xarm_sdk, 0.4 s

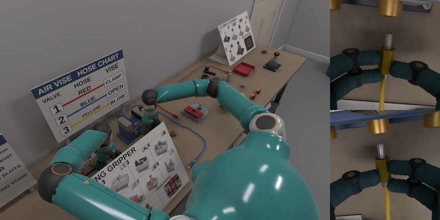R 537 -135 42, 5 0 -100, -7 -100 -1, 6, tips 0 -13 130, 12 11 131, -12 9 131. L 533 122 35, 4 0 -100, 4 -100 0, 7, tips 0 13 128, 12 -12 130, -12 -10 130. Base. Camera -28 376 884, 50 -55 -67, -74 -67 -1
right.set_servo_cartesian([536.8, -134.8, 41.7, -179.5, -2.9, -4.0])
right.set_gripper_position(40)
right.move_thumb(0.0, -13.3, 130.4)
right.move_index(11.5, 10.6, 131.4)
right.move_middle(-11.5, 9.0, 131.1)
left.set_servo_cartesian([532.7, 121.9, 34.8, -179.8, -2.1, 2.4])
left.set_gripper_position(44)
left.move_thumb(0.0, 12.7, 127.9)
left.move_index(11.5, -11.9, 130.5)
left.move_middle(-11.5, -9.9, 130.3)
base.move(0.0, 0.0, 0.0)

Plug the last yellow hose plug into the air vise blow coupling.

right.set_servo_cartesian([540.5, -135.2, 41.5, -179.9, -2.6, -3.5])
right.set_gripper_position(0)
right.move_thumb(0.0, 2.8, 119.4)
right.move_index(11.5, -3.4, 123.4)
right.move_middle(-11.5, -3.9, 123.0)
left.set_servo_cartesian([541.4, 123.6, 36.5, -179.8, -2.2, 2.4])
left.set_gripper_position(0)
left.move_thumb(0.0, -4.1, 116.7)
left.move_index(11.5, 4.3, 120.6)
left.move_middle(-11.5, 4.9, 120.6)
base.move(0.0, -0.2, 0.0)
